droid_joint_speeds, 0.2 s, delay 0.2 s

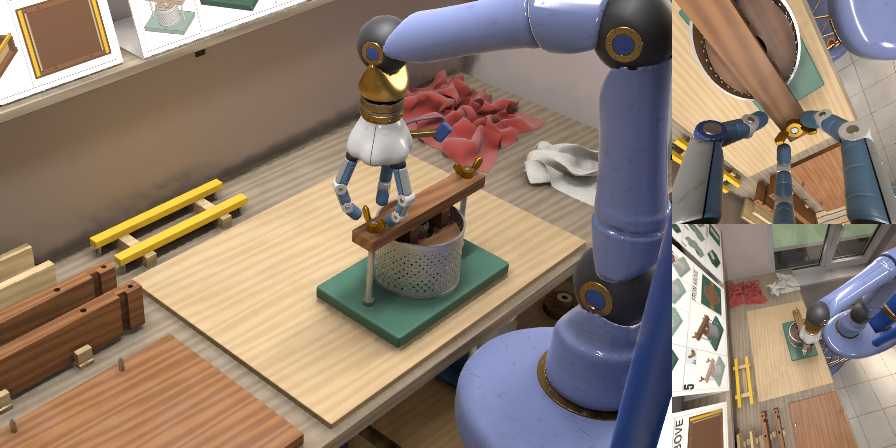R joints 4 1 15 112 0 67 -102, 406 65 199, -2 0 -100, -39 92 1, 43, tips 0 -29 147, 26 15 147, -25 14 147. Torso joints 430. Base. Camera -342 1075 1020, 52 -64 -56, -76 -65 3

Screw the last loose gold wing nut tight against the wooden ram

[-0.01, -0.05, -0.02, 0.05, 0.02, -0.01, 1.08, 0.82, 0.000, 0.029, -0.006, -0.034, -0.017, -0.010, 0.022, -0.015, -0.012, 0.000, 0.000, 0.000, 0.00]
